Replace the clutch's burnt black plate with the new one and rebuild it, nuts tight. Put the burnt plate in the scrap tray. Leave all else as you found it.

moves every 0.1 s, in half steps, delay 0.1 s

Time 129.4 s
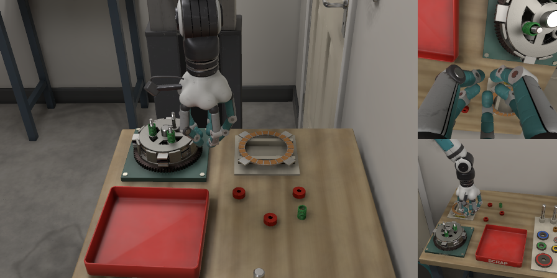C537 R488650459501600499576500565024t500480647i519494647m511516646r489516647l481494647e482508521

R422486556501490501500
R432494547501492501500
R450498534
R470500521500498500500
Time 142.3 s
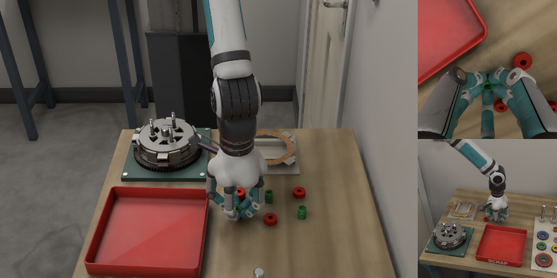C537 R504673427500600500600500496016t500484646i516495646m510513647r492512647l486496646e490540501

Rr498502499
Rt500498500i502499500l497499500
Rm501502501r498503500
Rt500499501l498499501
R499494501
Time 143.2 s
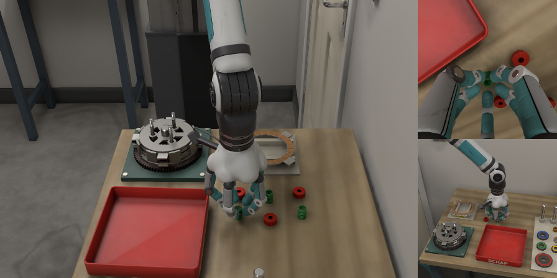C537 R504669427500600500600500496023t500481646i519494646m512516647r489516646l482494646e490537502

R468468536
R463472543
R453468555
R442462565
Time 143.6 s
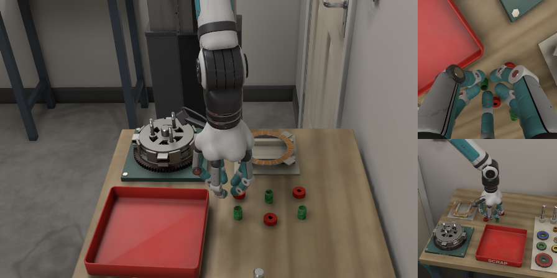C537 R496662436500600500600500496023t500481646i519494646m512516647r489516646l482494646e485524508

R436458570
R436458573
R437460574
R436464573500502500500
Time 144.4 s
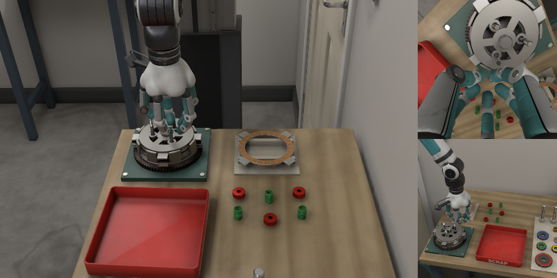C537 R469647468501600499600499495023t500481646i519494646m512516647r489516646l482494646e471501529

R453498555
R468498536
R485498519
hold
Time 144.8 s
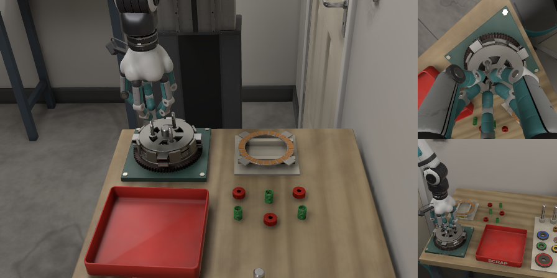C537 R460647479501600499600499495023t500481646i519494646m512516647r489516646l482494646e468498533

hold
hold
hold
Rt500494502i505498502m503505502r497504502l494498502
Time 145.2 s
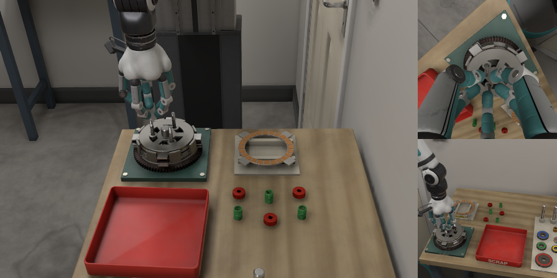C537 R460647479500600500600500495023t500481646i519494646m512516647r489516646l482494646e468498533

Rt500470507i529491507m517525507r482524507l471491507
Rt500438502i563480501m539554501r461554501l437479501
Rt500419485i581474485m550569485r449569485l419474485
Rt500433476i569478475m543558475r457559475l431477475
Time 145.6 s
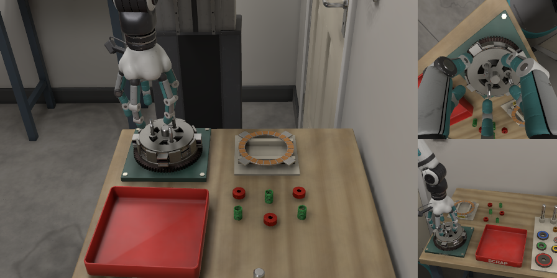C537 R460647479500600500600500495136t500423650i572477651m544561652r456561651l429477651e468498533

Rt500459477
hold
hold
Rt500493493i502499498
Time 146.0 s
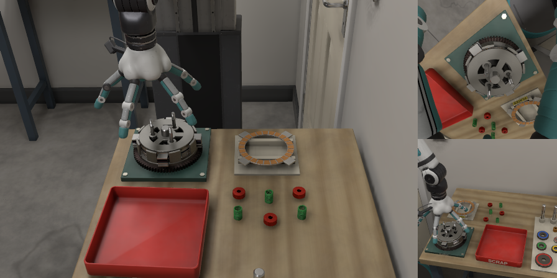C537 R460647479500600500600500495158t500384629i611464629m569595629r431595629l389464630e468498533

Rt500499498l498500499
Rt500501500i499500500m499500500r500499500l501501500
R497510503t500505504i495501503m497497503r503496503l505502504
R497528503t500508507i492502505m495493505r505493505l510503506
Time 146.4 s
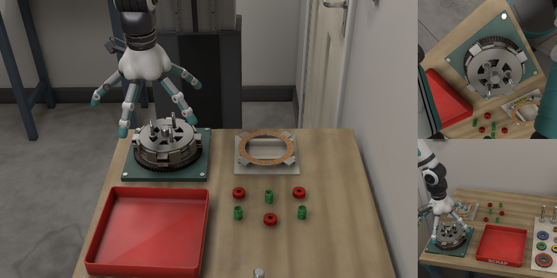C537 R460647479500600500600500495158t500383627i610465631m569595629r431595629l389464630e468498533

R499542501t500511508i491503506m494491506r506492506l510503506
R500552503t500511509i490503508m493490508r507491508l511504508
R500552503t500506504i494502504m494492507r506492507l504501503
R499546501t500504503m497496504r502497503l505502504
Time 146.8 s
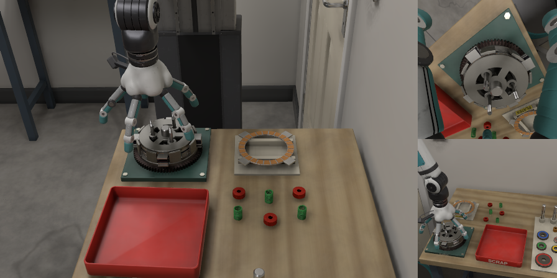C537 R460659479500600500600500495158t500396638i599468638m561584638r439584638l401468638e466505524

R499534501t500504503i496501503m497497503r502497503
R500526503t500502501i494502503m498498501r503496502l505502502
R500518503t500499499i499500500m499499500r502498501l501500500
R499510501t500501501i499500501m500499501l501500501
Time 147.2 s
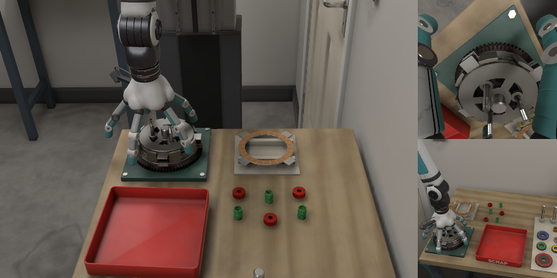C537 R460666479500600500600500495158t500398639i594469641m558581640r442580641l406470640e466510519

R499502501t500503502i496501502m498496502r503496502l503501502
Rt500508504i489504506m494491505r507491505l510503505
Rt500501501i501500500m500501500r499501500l499500500
Ri504499498
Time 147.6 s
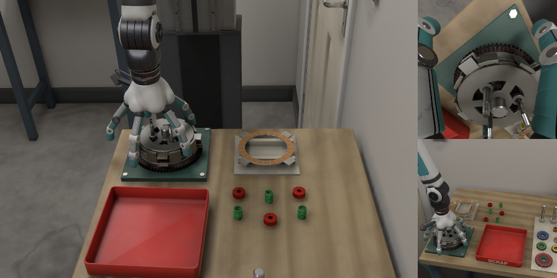C537 R460666479500600500600500495158t500403642i589471644m555576643r446575644l410471643e466510519

Ri503499499m503504498r503496502l496499498
Rt500502502i496501503m499498502r506492505l503501502
Rt500507504i492503505m496494504l507502504
Rt500510505i489504504m494492505r504494502l510503505
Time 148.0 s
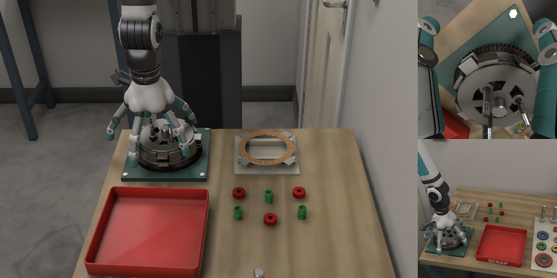C537 R460666479500600500600500495158t500403643i590471644m557578643r448572646l409471643e466510519

Rt500511504i489504503m493491504r504494501l510503504
Rt500510502i490503501m493491502r500499500l510503502
Ri491503500m496494501r499501500l509503501
Rt500504500i490503499m500500501l509503500
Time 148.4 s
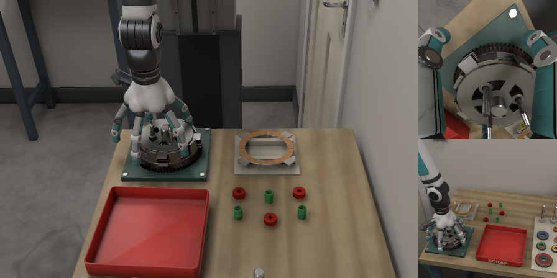C537 R460666479500600500600500495157t500415647i578475647m551570646r449570646l419474647e466510519

Rt500504500i490503500m501501501l509503500
Rt500507500i490503500l510503500
Rt500509500i490503500l510503500
Rt500509500i489504500l511503500
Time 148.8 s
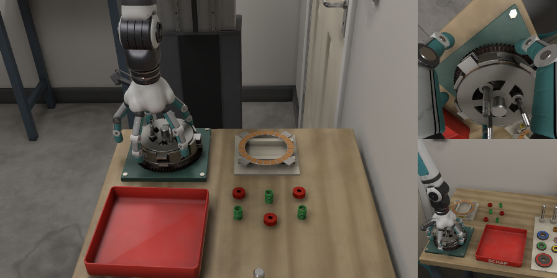C537 R460666479500600500600500495154t500422647i566478647m552572646r448571646l431478647e466510519

Rt500507500i489504500l511504500
Rt500506500i489504500l511504500
Rt500505500i489503500l511504500
Rt500505500i489504500l511503500
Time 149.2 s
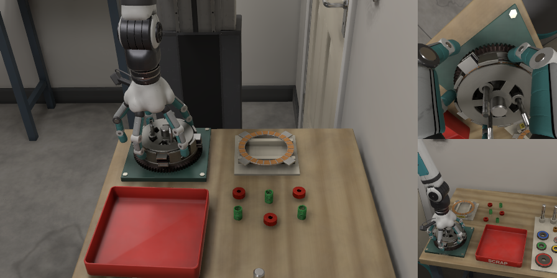C537 R460666479500600500600500495148t500432647i553483647m552572646r448571646l445482647e466510519

Rt500505500i501500500l511504500
Rt500505500l500501500
Rt500505500l499500500
Rt500505500
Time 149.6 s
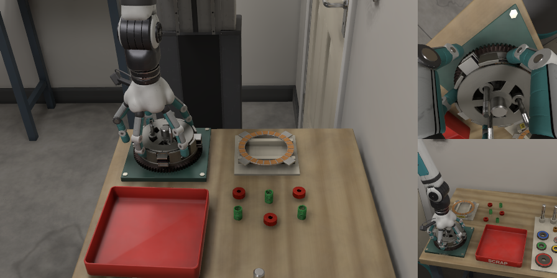C537 R460666479500600500600500495145t500437647i553483647m553572646r448572646l449483647e466510519

Rt500505500
hold
Rt500503500m499500500
hold
hold
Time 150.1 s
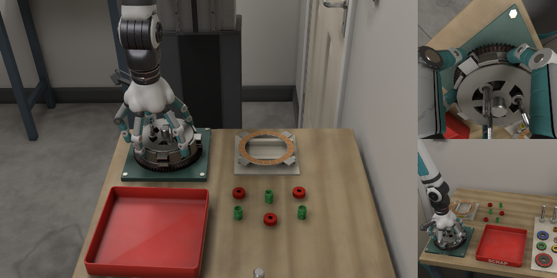C537 R460666479500600500600500495141t500443647i554483647m553572646r448571646l448483647e466510519

Rt500491500i498501500m498498501r502497501l502501500
Rt500496500i491503499m493491504r507490504l509504499
Rt500503500i483505497m488484505r512484505l517506497
Rt500511499i480506496m486480505r515480505l520507495
Rt500509499i482507496m486482505
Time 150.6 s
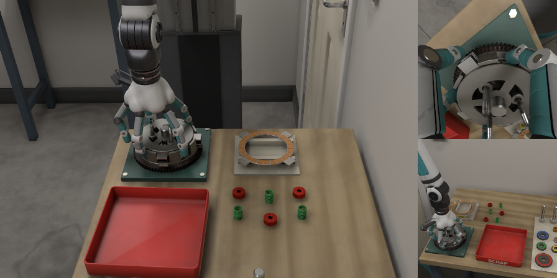C537 R460666479500600500600500495138t500441647i551482647m551569647r449568647l450482647e466510519

Ri482508496
hold
hold
Rm485483505l518509496
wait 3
R500498503
R500496503
Ri482509496r514483504
R499494501m485484504
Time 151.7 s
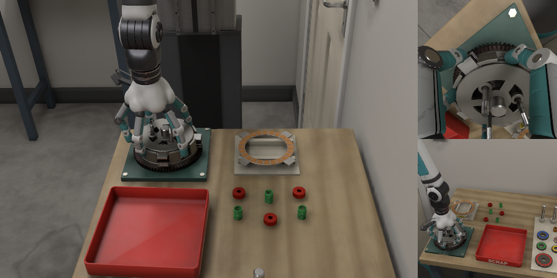C537 R460666479500600500600499495136t500443646i550482646m551568648r449568647l451482647e466510519

R499490501r515484504
R499488501
R499486501
R499484501
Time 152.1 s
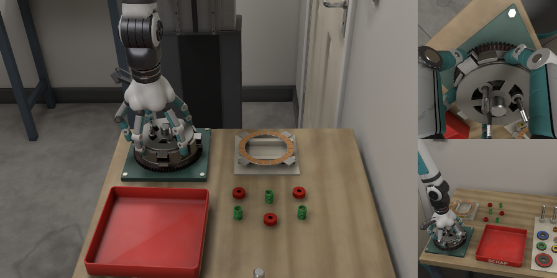C537 R460665479500600500600500495135t500443646i550482646m551568648r449568647l451482647e466509520

R500482503t500504500
R500476503
R499470501l518510496
R499466501
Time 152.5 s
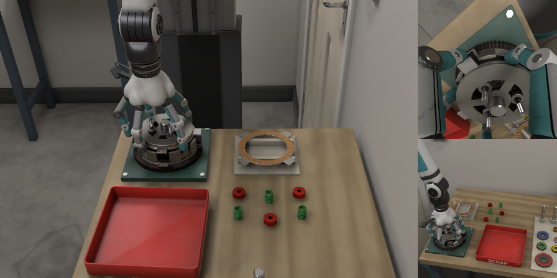C537 R460662479500600500600500495135t500443647i550482646m551568648r449568647l451482647e466507522

R499462501
R499462501
R499462501l517510496
R498464504m485485504
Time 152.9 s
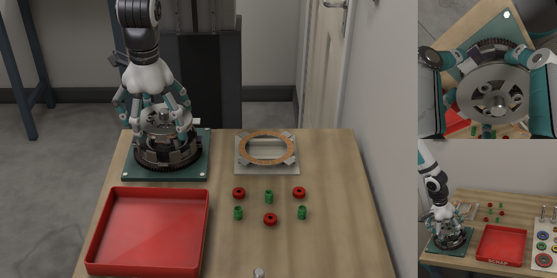C537 R460653479500600500600500495135t500443647i550482646m551568647r449568647l451482647e467501529

R498468504
R499478501
hold
Rr516485504
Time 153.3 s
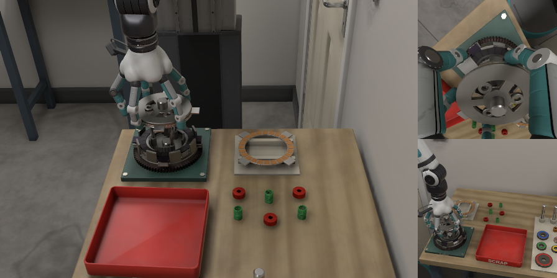C537 R460648479500600500600500495135t500443647i550482646m551568647r449568647l451482647e468499532

R499496501i483509496
hold
R511496503
R527496503m484485505
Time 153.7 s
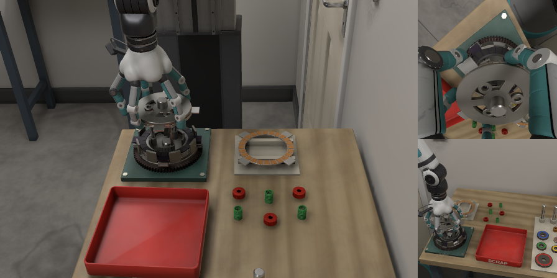C537 R461648479500600500600500495136t500443647i550482646m551568647r450568647l451482647e468499532

R548494503500504500500
R565494504500510500500
R573496504500518497500i483510496l517510496
R576496505500528497500
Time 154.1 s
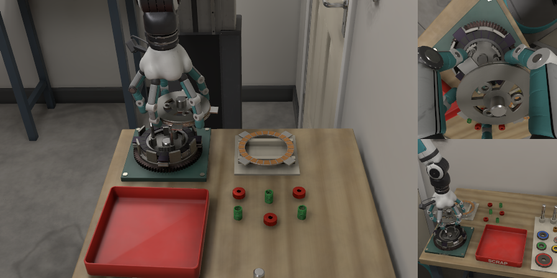C537 R472648479500600500599500489136t500443647i550482646m551569648r450568647l451482647e473498532

R576496505500532500500
R573496504500534500500
R573500504500534497500
R573504504500534497500
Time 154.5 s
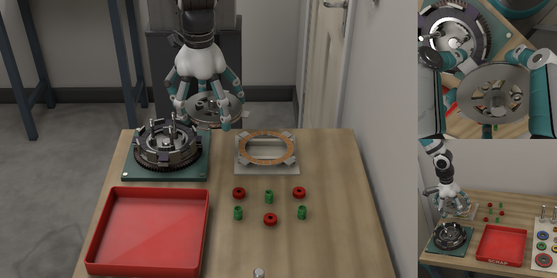C537 R489648479499600500594501465136t500443647i551482646m551569648r449568647l451482647e481498533

R572512503500534497500
R571520504499534499500
R566526505499534499500
R565528504499534499500
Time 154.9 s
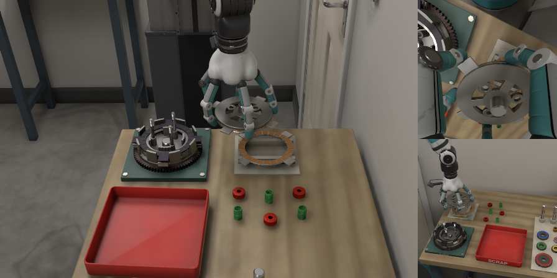C537 R508653480499600500580500439136t500443647i551482646m551569648r449568647l451482647e492502529

R552526505500530497500
R538518504500524497500
R520508501499514499500
R506500500
